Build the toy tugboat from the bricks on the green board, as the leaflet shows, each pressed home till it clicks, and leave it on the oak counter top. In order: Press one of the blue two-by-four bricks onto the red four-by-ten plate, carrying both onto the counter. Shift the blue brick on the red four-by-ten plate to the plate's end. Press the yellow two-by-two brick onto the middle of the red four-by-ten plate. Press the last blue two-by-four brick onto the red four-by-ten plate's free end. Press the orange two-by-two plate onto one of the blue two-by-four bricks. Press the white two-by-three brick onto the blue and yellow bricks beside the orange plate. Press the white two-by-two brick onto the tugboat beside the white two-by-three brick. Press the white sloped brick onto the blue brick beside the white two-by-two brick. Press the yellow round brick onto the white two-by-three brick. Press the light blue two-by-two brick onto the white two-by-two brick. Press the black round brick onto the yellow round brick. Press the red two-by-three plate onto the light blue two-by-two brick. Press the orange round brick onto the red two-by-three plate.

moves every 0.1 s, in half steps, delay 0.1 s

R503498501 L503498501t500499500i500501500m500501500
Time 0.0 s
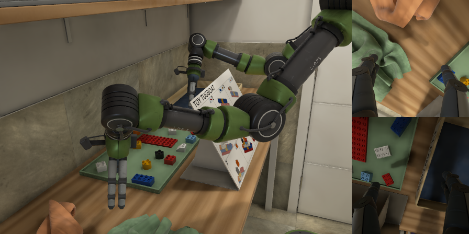C523 R513606555487599501507500600126t500425646i512574647m488574647e603573554 L460608404486599497483500598126t500575645i512426647m488426647e549573419

R516490506501502504500 L514490500498498504500t500491500i500509500m500509500
R536478515503504512500 L533478500497494509500t500488500i500512500m500512500
R570474530505510526500 L567472499494488520500t500489500i500511500m500511500
R604476544508514541500 L603474499489482534500t500489500i500511500m500511500
R633484556508518545500 L633480501489476541500t500489500i500511500m500511500
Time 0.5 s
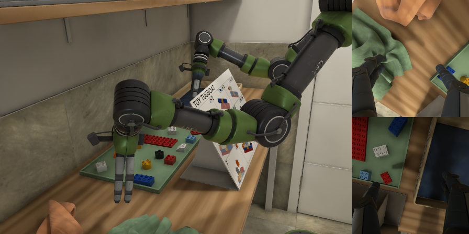C523 R518604558479598503510499600126t500425646i512574647m488574647e608578554 L465605403480598495479501598107t500563646i512438647m488438647e554577420

R650490564508520533500 L651488501489472538500t500489500i500511500m500511500
R655500568505520518500 L659492501494470528500t500489500i500511500m500511500
R651516568502520511500 L659498498499470513500t500489500i500511500m500511500
R631534560500518507500 L658500499503470505500t500489500i500511500m500511500
R596548544500514507500 L656504497504470507500t500489500i500511500m500511500
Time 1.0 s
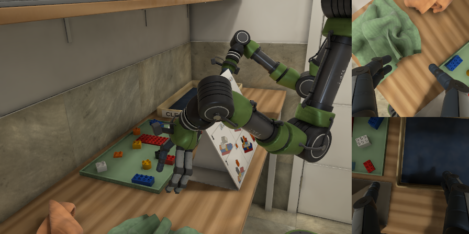C523 R547603571462592511523498597126t500425646i512574647m488574647e637595552 L494603403462591484461500592074t500546646i512455647m488455647e585596430

R561546527 L656512497503470512500t500493500i500506500m500506500
R532532512 L652526498500472522500t500493499i500505499m500505499
L629540499498478523500t500498500i500502500m500502500
L592550502496484519500t500495499i500504499m500504499
L553546501498490511500t500485497i500512498m500512498
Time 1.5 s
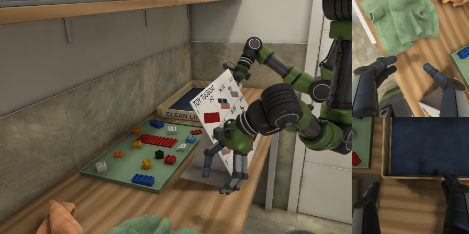C523 R557610575460591513528499596126t500425646i512574647m488574647e651599548 L523608402455587478445493583055t500536645i512464646m488464646e614601446

R500500500 L526532500t500498500i500501500m500501500
L511516498499498503500i500500501m500500501
hold
R502498499501500502500
hold
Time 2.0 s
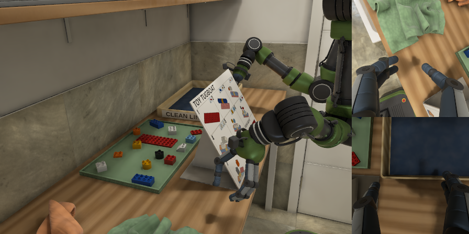C523 R557610575460591513528499596126t500425646i512574647m488574647e651599548 L528613402453585476442491581049t500533645i512467647m488467647e623599455

hold
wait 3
R504498499
hold
hold
hold
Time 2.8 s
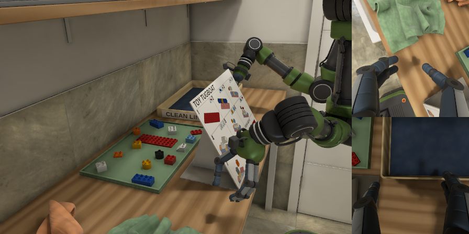C523 R557610575460590513528498596126t500425646i512574647m488574647e652599548 L528613402453585476442491581050t500534645i512467647m488467647e623599455

hold
R502498499
R502494499
R502488499e498488501 Le504488502
R502480499e500480500 Le506478506
R503474501e500472500 Le507470507
R503470501e500468500 L504502499e510466508
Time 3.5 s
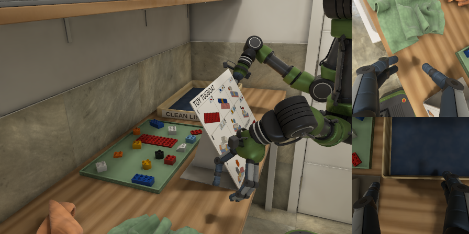C523 R557608575460590513528498596126t500425646i512574647m488574647e652598548 L528613402453585476443491581050t500534645i512467647m488467647e623598456

R503466501e500464500 Le510462508
R502460499e500460500 Le511456509
R502454499e500454500 L502500499e510452508
R502450499e500450500 Le510448508
R502448499e500448500 Le510444508
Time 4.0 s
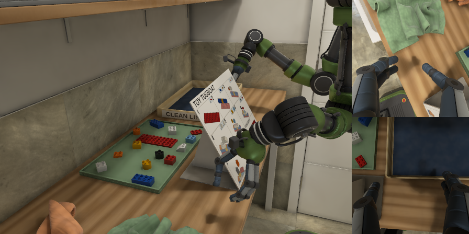C523 R557601575460590513528498596126t500425646i512574647m488574647e652591548 L528613402453585476442491581050t500534645i512467647m488467647e625591458

R502444499e498446501 Le510442508
R503442501e498444501 Le509442506
R503440501e498444501 Le506442506
R503438501e497444502 Le505442504
R502438499e497444502 Le504444502
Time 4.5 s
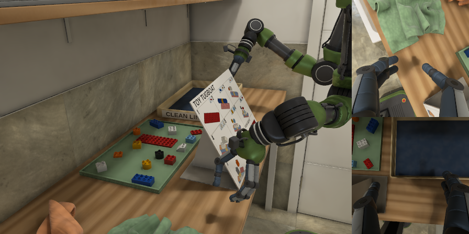C523 R557590575460591513528498596126t500425646i512574647m488574647e652580548 L528613402453585476443491581050t500534645i512467647m488467647e627579459

R502438499e497444502 Le504444502
R502438499e497444502 Le503444501
R502440499e498444501 Le500444500
R502442499e498444501 Le500444500
R502446499e500444500 L503498501e499444498
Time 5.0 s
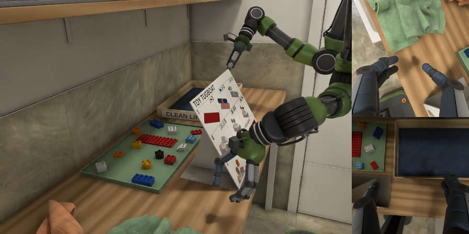C523 R557578575460591513528498596126t500425646i512574647m488574647e651569548 L528613402453585476443491581050t500534645i512467647m488467647e628568460

R503448501e502444499 Le498444497
R503454501e503444498 Le497444495
R503458501e503450498 Le497450495
R502462499e502458499 Le497458495
R503468498e500466500 L502498499e497468495
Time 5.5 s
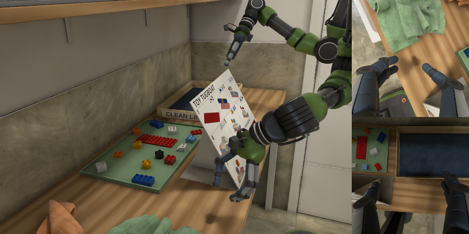C523 R557568575459590513528498596126t500425646i512574647m488574647e652558548 L528613402453585476443491581050t500534645i512467647m488467647e627557459

R503474498e500474500 Le498474497
R502480499e500480500
R503484501e498486501
hold
hold
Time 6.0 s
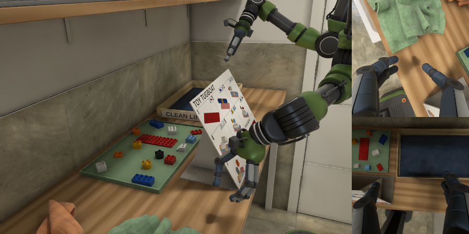C523 R557564575460591513528498596126t500425646i512574647m488574647e652552548 L528613402453585476442491581050t500534645i512467647m488467647e627552459

hold
hold
R502498499 B500502498
B498507492
L502498499 B496516482
B495525472
